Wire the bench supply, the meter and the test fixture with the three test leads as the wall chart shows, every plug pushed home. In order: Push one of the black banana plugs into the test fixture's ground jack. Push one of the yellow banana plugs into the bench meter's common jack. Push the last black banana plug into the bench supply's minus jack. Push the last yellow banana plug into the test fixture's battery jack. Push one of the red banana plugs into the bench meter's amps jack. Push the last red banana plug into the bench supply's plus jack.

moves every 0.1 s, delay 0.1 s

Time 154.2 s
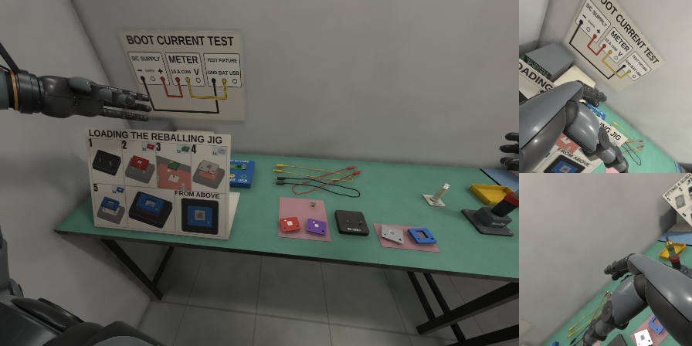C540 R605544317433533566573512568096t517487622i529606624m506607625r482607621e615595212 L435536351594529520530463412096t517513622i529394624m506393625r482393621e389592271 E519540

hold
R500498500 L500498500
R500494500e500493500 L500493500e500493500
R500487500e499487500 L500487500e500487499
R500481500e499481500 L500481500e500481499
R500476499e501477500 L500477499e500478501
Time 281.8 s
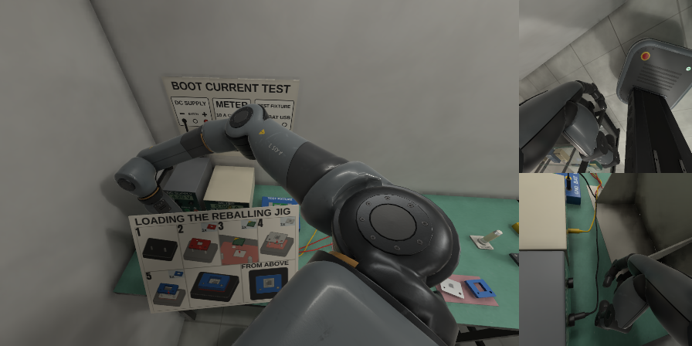C544 R426645344476590536567542439011t517527608i526566609m506544575r487540567e496556337 L450681200592540496538415537029t517485608i527423609m506456575r487460567e459603140 E457545

R544469499492495499500
R546472502493496499500
R547476505494497498500
R547478508495497498500
R548481508496498498500
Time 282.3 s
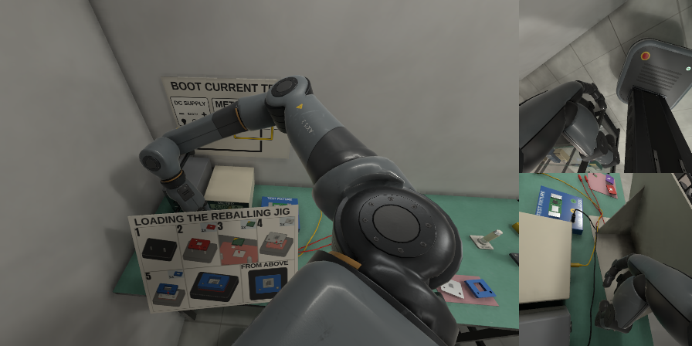C544 R448630343475594523573534440011t517527608i526566609m506544575r487540567e518544346 L449681200592540496538415537029t517485608i527423609m506456575r487460567e458603140 E457545

R550482508497498498500
R551483508498498498500
R550484507
R550485506499499498500
R551487505499498497500
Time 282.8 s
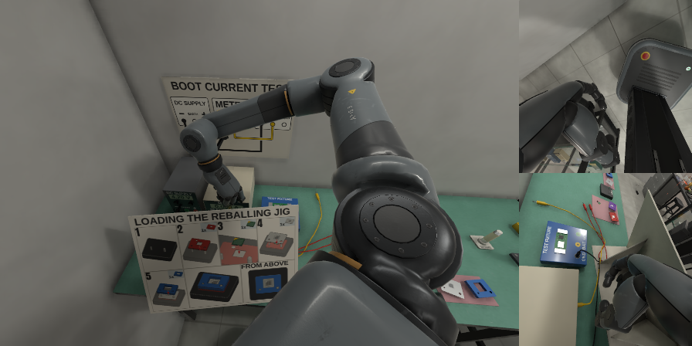C544 R475621348476595518575530442011t517527608i526566609m506544575r487540567e544537346 L449681200592540496538415537029t517485608i527423609m506456575r487460567e458603140 E457545

R551488504500499496500
R552489504500499496500
R552491504501499496500
R552493503501499495500
R552495502501500495500
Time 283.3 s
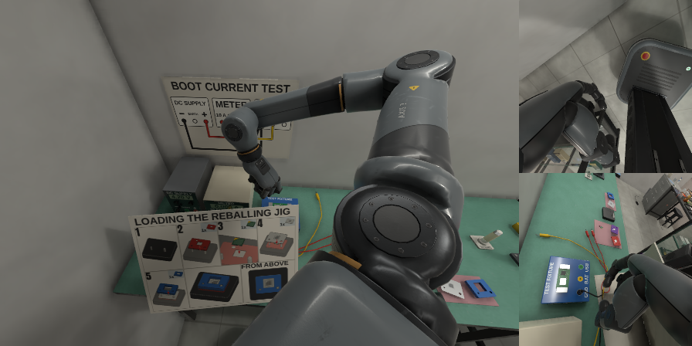C544 R503615350480596518578526444011t517527608i526566609m506544575r487540567e568532336 L449681200592540496538415537029t517485608i527423609m506456575r487460567e458603140 E457545

R551498502501500494500
R551502502501500493500
R550506502501500493500
R549513503500500492500
R546520503500499492500
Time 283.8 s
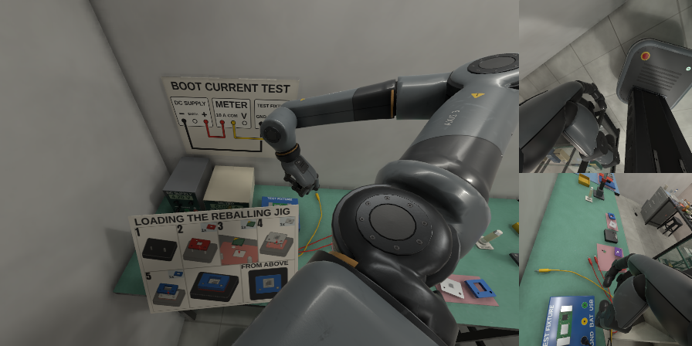C544 R531615352490598520581519445011t517527608i526566609m506544575r487540567e585530321 L449681200592540496538415537029t517485608i527423609m506456575r487460567e458603140 E457545

R541528504499499492500
R535534504498499493500
R525537504498499494500
R515534504
R506520503500500498500
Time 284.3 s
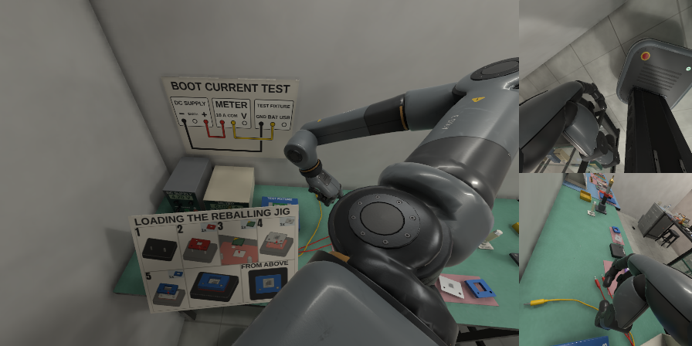C544 R552631354503598517584507446011t517527608i526566609m506544575r487540567e586531321 L449681200592540496539415537029t517485608i527423609m506456575r487460567e458603140 E457545

hold
R500499499500500500500
hold
hold
R502501506504497500500
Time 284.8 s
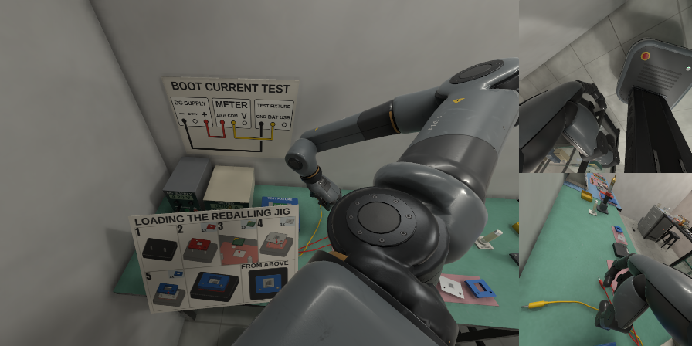C544 R554636355504598517584505446011t517527608i526566609m506544575r487540567e584532324 L449681200592540496538415537029t517485608i527423609m506456575r487460567e458603141 E457545

R504503511508494500500
R506505515511491500500
R508507519512489500500
R509512523510486500500
R510518525507485500500
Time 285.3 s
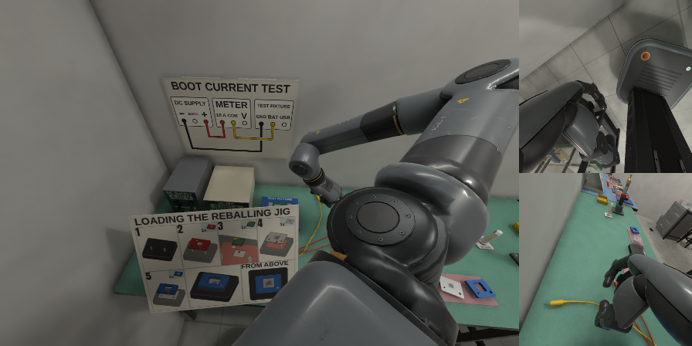C544 R557638362501595532590513458011t517527608i526566609m506544575r487540567e585532322 L449681200592540496538415537029t517485608i527423609m506456575r487460567e458603140 E457545

R510528526503486500500
R508536524500488499500
R505534519499492499500
R503527514499496499500
R502515507500498500500
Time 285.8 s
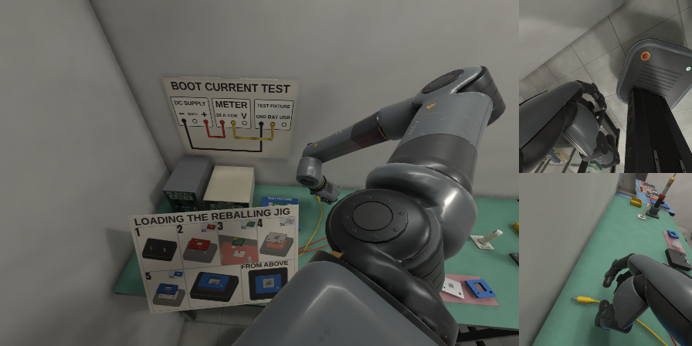C544 R561653375494593536597514481011t517527608i526566609m506544575r487540567e579537329 L449681200592540496539415537029t517485608i527423609m506456575r487460567e458603140 E457545

hold
R501500498500500500500
hold
R500500500
hold
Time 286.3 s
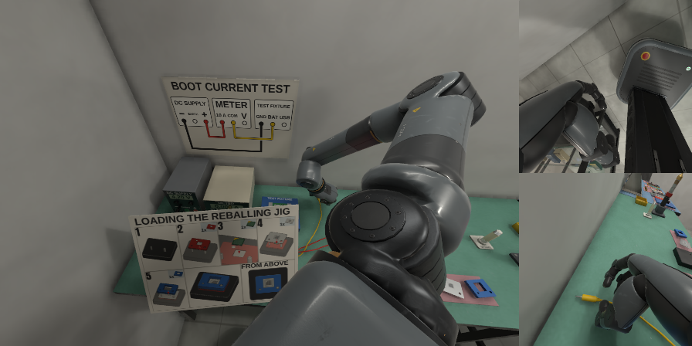C544 R561657376493593536598514483011t517527608i526566609m506544575r487540567e577539332 L449681200592540496538415537029t517485608i527423609m506456575r487460567e458603141 E457545

R500502502
R501506506
R502510509500499500500
R502514511
R502514509
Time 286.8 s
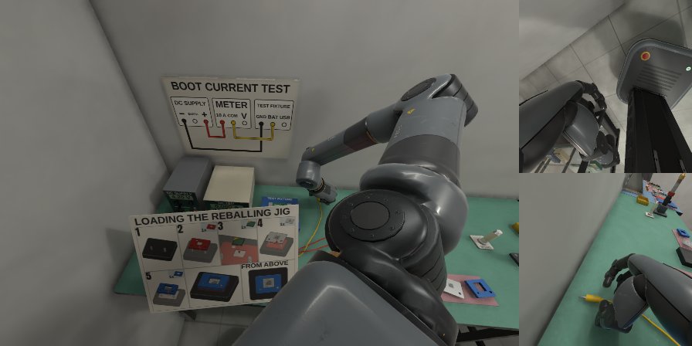C544 R562660379493593535598514483011t517527608i526566609m506544575r487540567e576541333 L449681200592540496538415537029t517485608i527423609m506456575r487460567e458603140 E457545

R501511505
R501509501
R500509500
R500509500
R500507500
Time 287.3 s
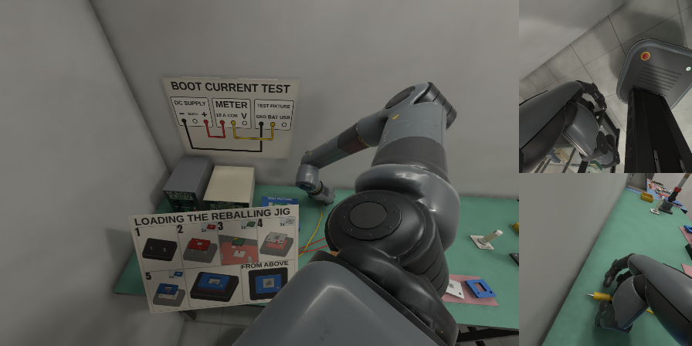C544 R562666381493593535598514483011t517527608i526566609m506544575r487540567e573545336 L449681200592540496538415537029t517485608i527423609m506456575r487460567e458603140 E457545

R500504500
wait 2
Ri500501502
hold
R499503500t500504500i500497502
R499504500i500496501e495500503
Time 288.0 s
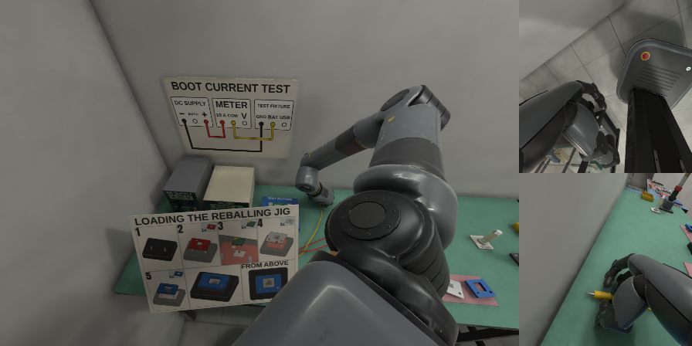C544 R562668382494593536598513483010t517528608i526565608m506544575r487540567e572546337 L449681200592540496538415537029t517485608i527423609m506456575r487460567e458603141 E457545

Rt500504500i500496501
Ri500496501
R497503500i500496501
Rt500502500i500496501
R498502501t500503500i500495501
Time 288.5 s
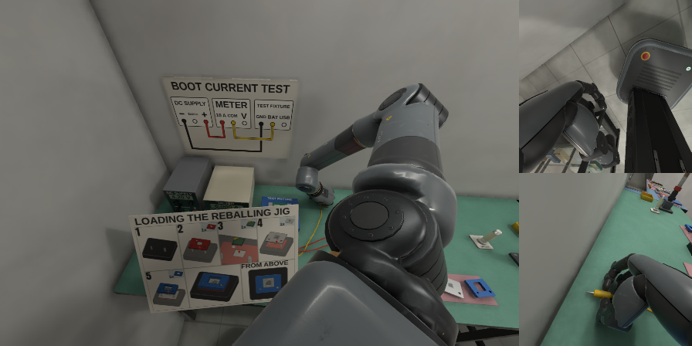C544 R563668382494593536598513483003t518532608i525560609m506544575r487540567e571546337 L449682200592540496538415537029t517485608i527423609m506456575r487460567e458603141 E457545

Rt500504500i500495500
Rt500500499i500500499
Rt500502498i500498498m500500499r500500499
Rt501504497i500496497m500500497r500500497
R499500500t501506498i500494498
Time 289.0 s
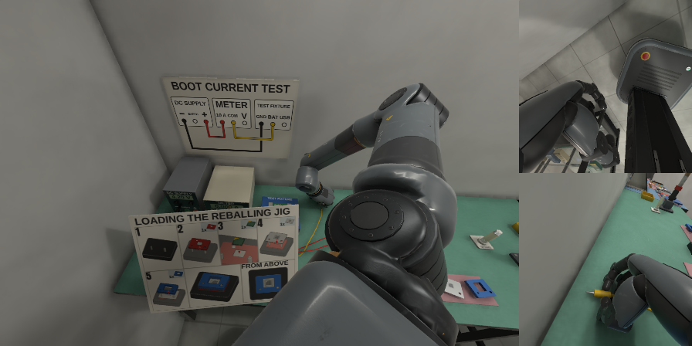C544 R562668382493593536598513483001t517533607i525557608m506544574r487541567e571546337 L449681200592540496538415537029t517485608i527423609m506456575r487460567e458603141 E457545

R499498500m500500497r500500497
R499494500m500500497r500500497
R500491500t501503499i500497499m500500497r500500497
R500487500t501502499i500498499m500500497r500500497
R500482500m500500497
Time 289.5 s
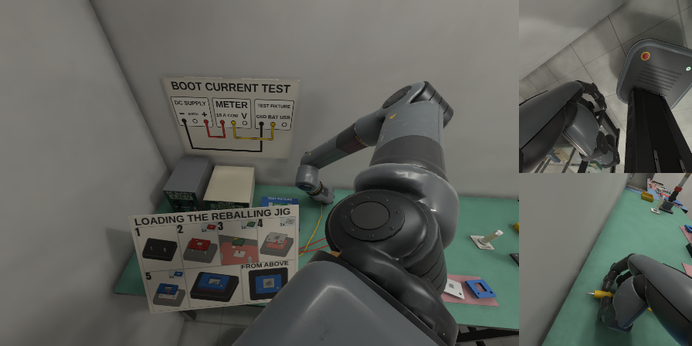C544 R562666381493593535598514483000t517534607i525556608m506544569r487541562e572544336 L449681200592540496538415537029t517485608i527423609m506456575r487460567e458603140 E457545

R500484500r500501498
hold
hold
R499500500
hold
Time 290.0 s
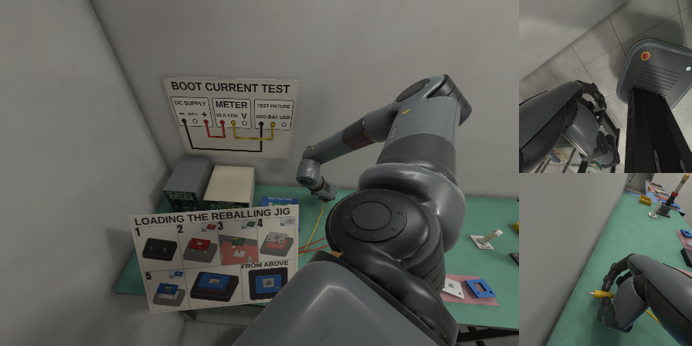C544 R562660381493593535598514483000t517534607i525556609m506544566r487542559e575541334 L449681200592540496538415537029t517485608i527423609m506456575r487460567e458603140 E457545

R498499496500501502500
R494498488499504506500
R490496481499507510500
R487495477498509513500
R485494476497510514500
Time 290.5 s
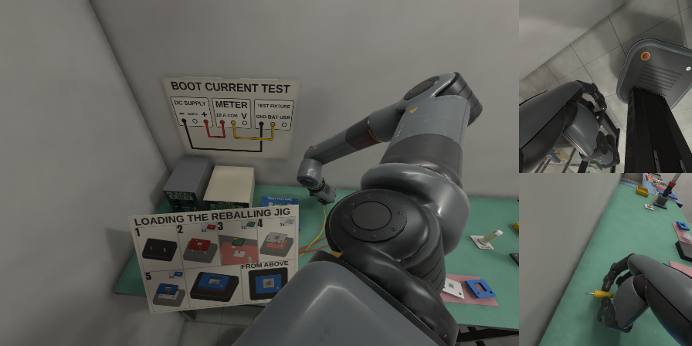C544 R559659377487593535595521478000t517534607i525556609m506544566r487542559e578539331 L449681200592540496538415537029t517485608i527423609m506456575r487460567e458603140 E457545

R484494478496512514500
R485494482495513513500t501504499i500497498
R485494484494513512500i500496498m500501498r500501499
R485494485494513512500t501505498i500495498
R486494486494513512500i500495497r500501498
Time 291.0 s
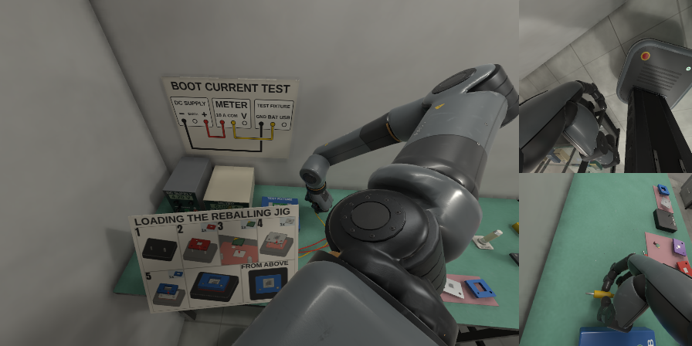C544 R551656366473590533580541455000t517534607i525556608m506544566r487542558e583535325 L449681200592540496538415537029t517485608i527423609m506456575r487460567e458603140 E457545

R485494488493513511500t501506497i499494497m500500499
R485494489492513511500m500500499
R485494490493513511500t502507497
R485494491493513511500
R485494492492513511500
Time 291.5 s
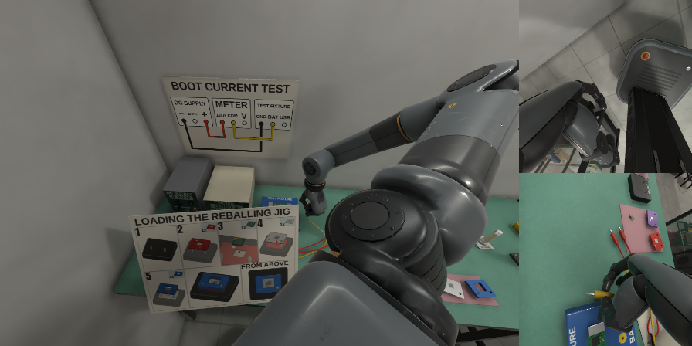C544 R542652359462588530556548432000t517534607i525555608m506545564r486543557e586533322 L449681200592540496538415537029t517485608i527423609m506456575r487460567e458603140 E457545

R486494493492513511500
R486494493492513511500
R486495493492513511500
R485495494492513510500
R485495495492513510500
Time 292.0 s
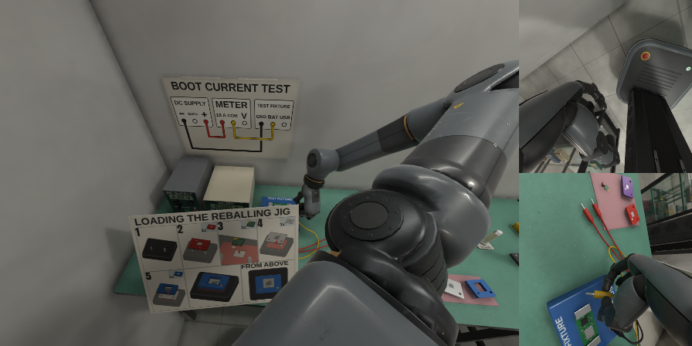C544 R534649355452583528527544414000t517534607i525555609m506545564r486543557e587532320 L449681200592540496538415537029t517485608i527423609m506456575r487460567e458603140 E457545

R486496495492513510500t502506498
R486497496492513510500
R486497496492513510500
R486497496492513510500t502505498i500495497
R486499497491514509500t502504499i500496498
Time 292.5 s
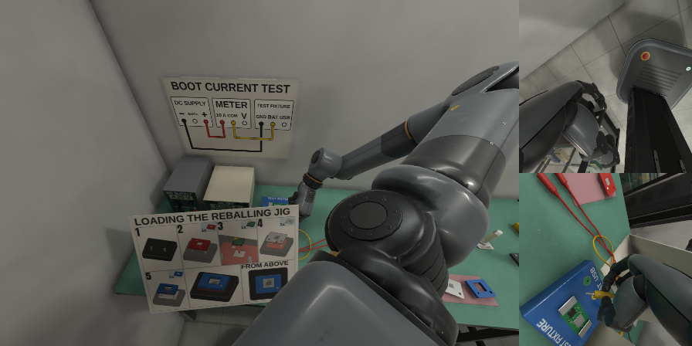C544 R526647353445578528497532405000t517534607i525555609m506545564r486543557e587532320 L449681200592540496538415537029t517485608i527423609m506456575r487460567e458603140 E457545

R486500497491514509500t502505498i500495497
R486501497491513509500
R487503498491514508500
R488505498491514507500t501505498i500496498
R488506498491513507500i499495497
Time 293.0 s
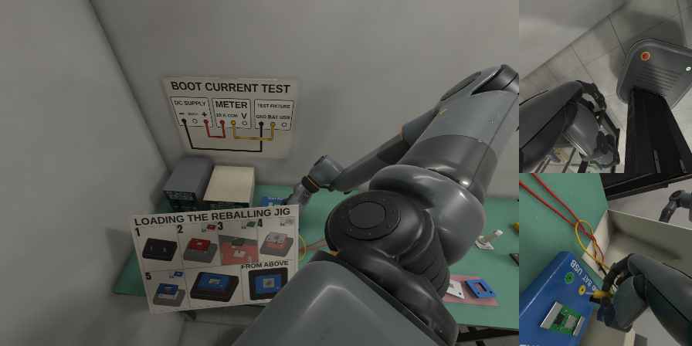C544 R518647351440574530468512406000t517534608i525555609m506545564r486543557e585535323 L449681200592540496538415537029t517485608i527423609m506456575r487460567e458603140 E457545

R490507499492512507500t501506498
R491507499493510505500t502507497i500494496
R494506500496506503500t502506498i500494497
R497503500499503501500t502505498i500495497
Rt502503499i500497498
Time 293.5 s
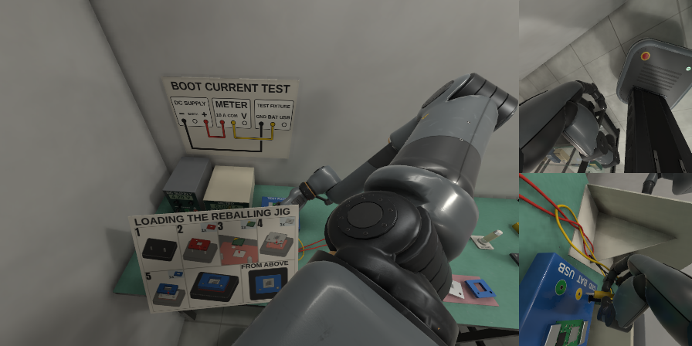C544 R513651351439572532450495414000t517534608i525555609m506545564r486543557e583538327 L449681200592540496538415537029t517485608i527423609m506456575r487460567e458603140 E457545

R500499499500500500500t501503499i500497499m500500501r500499501
Rm500500502r500499502
hold
R500501501
R499503502
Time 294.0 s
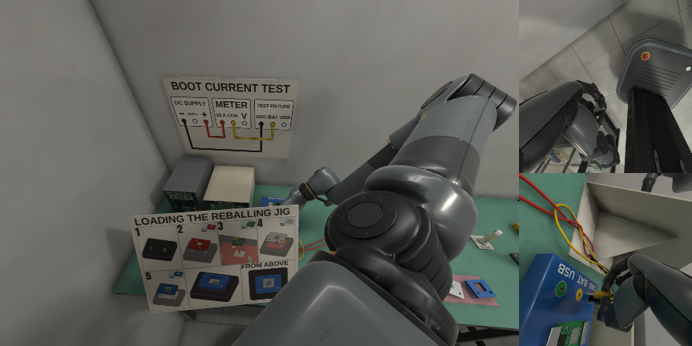C544 R513651351439572532449495414000t517534608i525556609m506545565r487542558e583538327 L449681200592540496538415537029t517485608i527423609m506456575r487460567e458603140 E457545

R498504502
R499503502
R500502501
R500502500
R501502500
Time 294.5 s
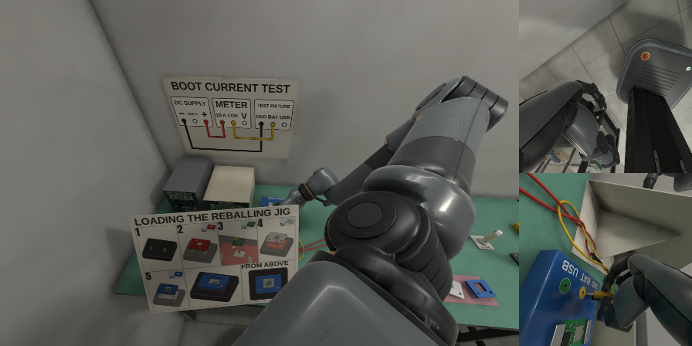C544 R512652351439572532449495414000t517534608i525556609m506545566r487542558e582540328 L449681200592540496538415537029t517485608i527423609m506456575r487460567e458603140 E457545

R502501500
R503501500
R504501500
R503501499
hold
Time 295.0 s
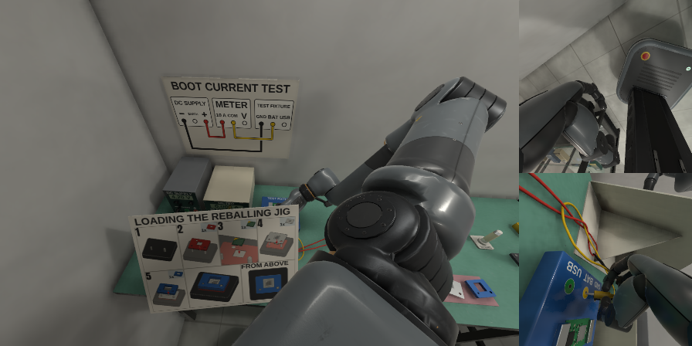C544 R513653352439572532449495414000t517534608i525556609m506545566r487542558e582540328 L449681200592540496538415537029t517485608i527423609m506456575r487460567e458603140 E457545

hold
hold
hold
R501501500499500501500
R503500500497501505500
R506499500495502508500
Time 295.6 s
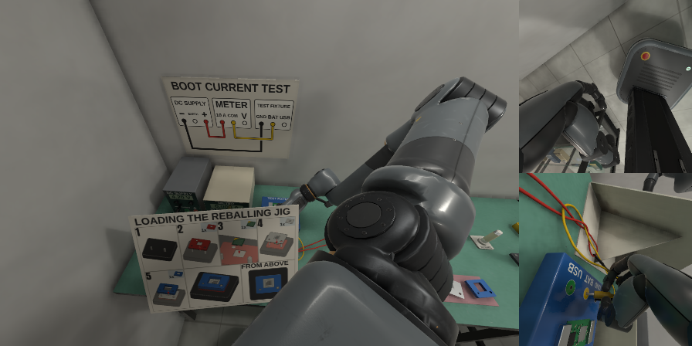C544 R514653351439572532449494414000t517534608i525556609m506545566r487542558e582540328 L449681200592540496538415537029t517485608i527423609m506456575r487460567e458603140 E457545

R508499501495502510500t501505498i500496498m500499501
R508500501494502511500i499495498m500499500
R508501501494502511500t502506497i500494497m500500499r500501499
R508502501495502510500t502507497m500501498
R505502501497502506500t502508497i499493496r500501498
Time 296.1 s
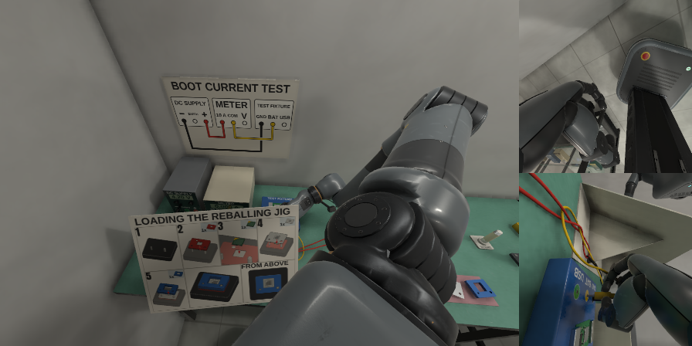C544 R517652351427563527449476417000t516534608i525556609m506544566r487542558e580545330 L449681200592540496538415537029t517485608i527423609m506456575r487460567e458603140 E457545

Ri499492496m500500499
Rt502507497i499493496m500500499
R501500500500500500500t502505498i500495497
Rt502504498m500500501r500499501
Rr500499502
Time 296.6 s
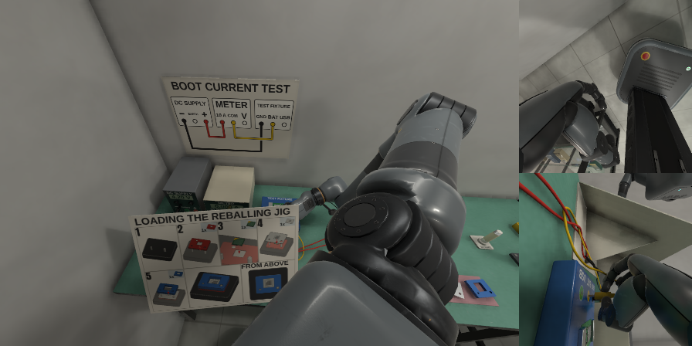C544 R518653352424560527449471419000t516534608i525556610m506545564r486543556e580547331 L449681200592540496538415537029t517485608i527423609m506456575r487460567e458603140 E457545

Rm500499502
R500502500r500500502
R500503500
R500505499m500500501
R500506500t502505498i500494497
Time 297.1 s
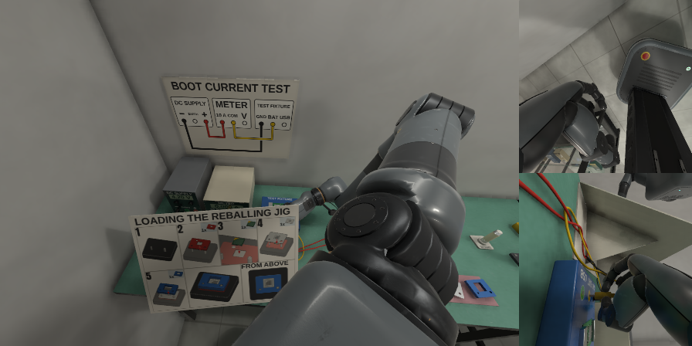C544 R518653352424559526449471419000t516534608i525556610m506544566r487542559e579548332 L449681200592540496538415537029t517485608i527423609m506456575r487460567e458603141 E457545

R500505500t502506498m500501499r500500499
Rt502507497i500493496m500501498r500500498
Ri499492496
Rt502508496i499492495
Rm500500499r500500499
Rt502508497
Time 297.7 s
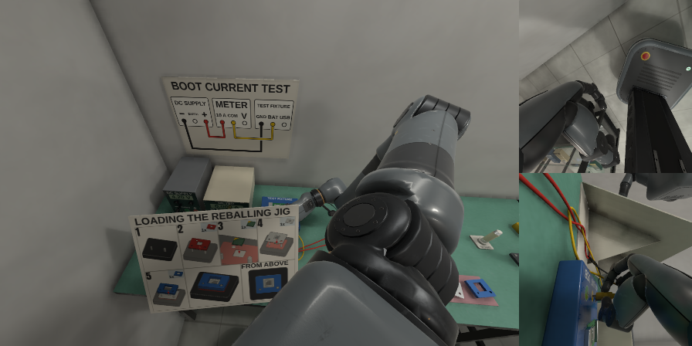C544 R518654352424560526449471419000t516534608i525556610m506545564r487542558e579549332 L449681200592540496538415537029t517485608i527423609m506456575r487460567e458603141 E457545

hold
Rt502505498i500495497m500499502r500500501
R500499500t502499499i500502498m500499507r500499505
R499496500t502495501i501507499r500498507
R497492500t501494501i501508500m500500506r500498507
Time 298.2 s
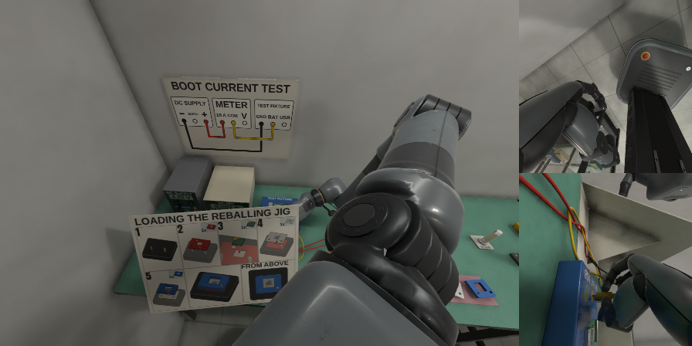C544 R518654351424560526449471419000t517534607i525557609m506544568r487542561e579548332 L449681200592540496538415537029t517485608i527423609m506456575r487460567e458603140 E457545

R495488500t500495500m500500505r500499505
R494486500m500500504
R496490500
hold
hold
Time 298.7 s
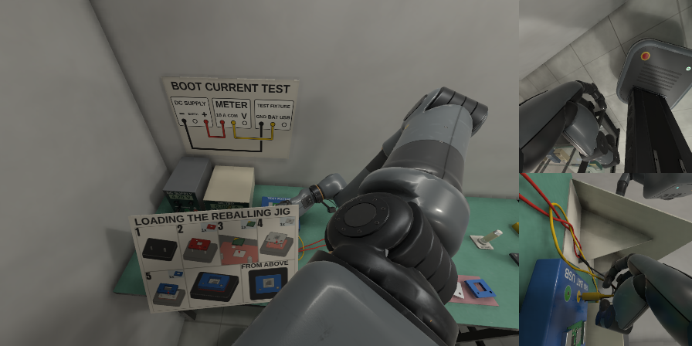C544 R516649352424560527449471419009t517528607i526564609m506544575r487540567e581545330 L449681200592540496538415537029t517485608i527423609m506456575r487460567e458603140 E457545

hold
Rt500505500i499495500
hold
Ri499494499
Ri499494499
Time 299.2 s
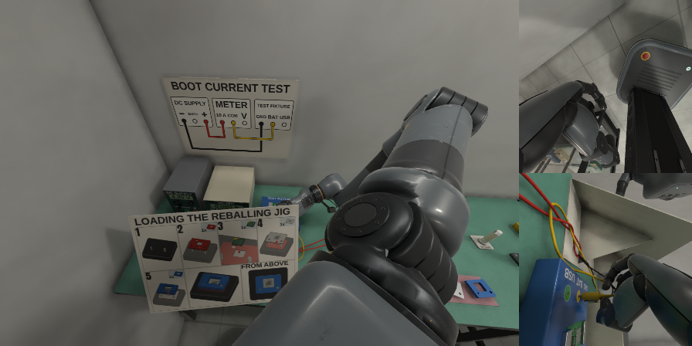C544 R516649352424560526449471419003t517532607i525560609m506544575r487540567e581545330 L449681200592540496538415537029t517485608i527423609m506456575r487460567e458603140 E457545

Rt500501500
Rt500502500i500495500
Rt500503500i500496500
Rt500504500i500496500
Rt500500499i500500501
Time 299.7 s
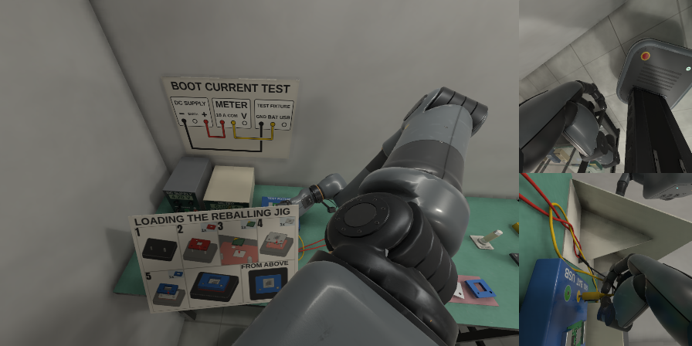C544 R516649351424560526449471419000t517535608i524553609m506544575r487540567e581545330 L449681200592540496538415537029t517485608i527423609m506456575r487460567e458603140 E457545

Rt501504498i500497498m500500499r500500499
Rt501507497i499494496m500500497r500500497
Rt501509496i499492495
Rm500500497r500500497
Rm500500497r500500497
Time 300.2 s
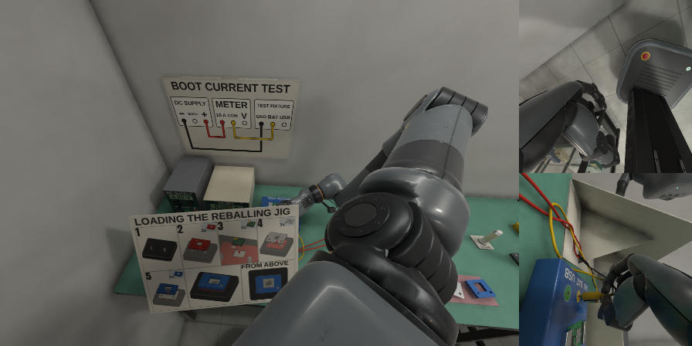C544 R516649351424560526449471419000t517537607i524551608m506544572r487540564e581545330 L449681200592540496538415537029t517485608i527423609m506456575r487460567e458603140 E457545

Rm500500497r500500497
R500501500t501504499i500496498m500500497r500500497
R500502500t501503499m500500497r500501498
R500504500t501504499m500500499
R500507500t501505498i500495497r500501500
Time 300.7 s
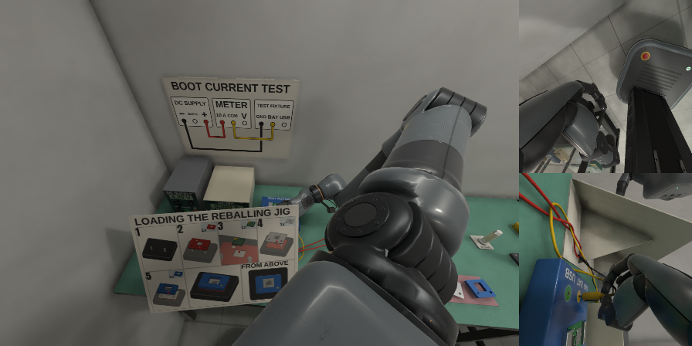C544 R516649352424559526449471419000t517536607i524551609m506544567r487541560e581545330 L449681200592540496538415537029t517485608i527423609m506456575r487460567e458603141 E457545

R500508500
R501510501
R501512501t502506498i499493497m500500499r500500499
R502512501
R501510501499500500500t502507497i499492496m500500498r500501498
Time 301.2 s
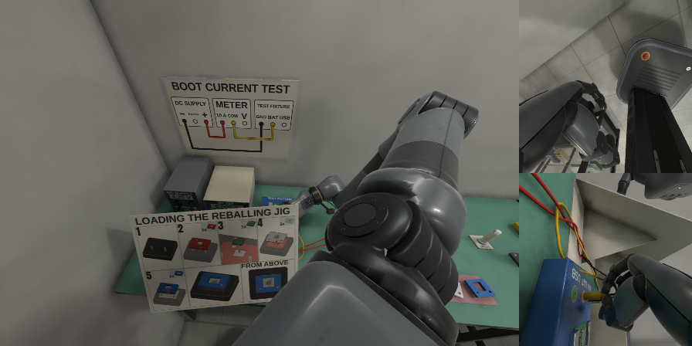C544 R516651352424559526449471419000t516537606i524552608m506544567r487541559e580547332 L449682201592540496538415537029t517485608i527423609m506456575r487460567e458603141 E457545

hold
Rt503508497m500501498
hold
hold
R501504501
R501500500i499491496m500500499r500500499
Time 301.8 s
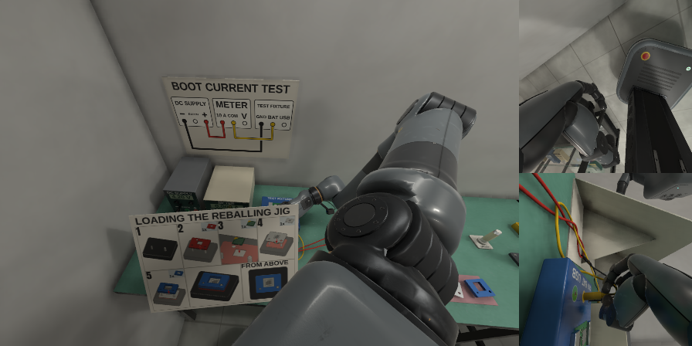C544 R516651352424559526449470419000t516537606i524552607m506545564r487542558e579547332 L449682201592540496538415537029t517485608i527423609m506456575r487460567e458603141 E457545

R500499500
R500499501
R500499500
hold
hold
